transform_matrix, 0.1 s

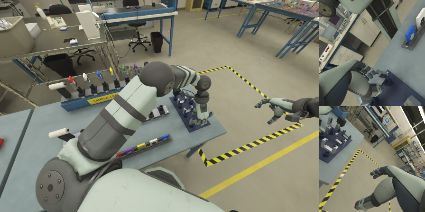R 523 -331 191, -1 0 -100, 93 36 -1, 73, tips 12 -3 104, 20 82 105, 5 82 105, -9 34 56. L 455 -61 94, 12 7 -99, 82 55 14, 31, tips 13 -17 105, 18 -61 106, 3 -61 105, -10 -62 102. Base. Head 20 54. Camera 124 23 597, 56 20 -81, 34 -94 0
right matrix: -0.359 0.933 -0.010 0.523 0.933 0.359 -0.002 -0.331 0.001 -0.010 -1.000 0.191; gripper: 0.073; thumb: 0.012 -0.003 0.104; index: 0.020 0.082 0.105; middle: 0.005 0.082 0.105; ring: -0.009 0.034 0.056
left matrix: -0.552 0.824 0.124 0.455 0.834 0.547 0.074 -0.061 -0.007 0.144 -0.990 0.094; gripper: 0.031; thumb: 0.013 -0.017 0.105; index: 0.018 -0.061 0.106; middle: 0.003 -0.061 0.105; ring: -0.010 -0.062 0.102
base: 0.000 0.000 0.000
head: 0.349 0.935

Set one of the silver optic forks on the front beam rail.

right matrix: -0.359 0.933 -0.009 0.523 0.933 0.359 -0.004 -0.331 0.000 -0.010 -1.000 0.191; thumb: 0.013 -0.003 0.104; middle: 0.005 0.083 0.105
left matrix: -0.551 0.825 0.127 0.455 0.834 0.547 0.071 -0.061 -0.011 0.145 -0.989 0.072; gripper: 0.026; thumb: 0.013 -0.019 0.105; index: 0.018 -0.059 0.106; middle: 0.003 -0.060 0.105; ring: -0.010 -0.057 0.102
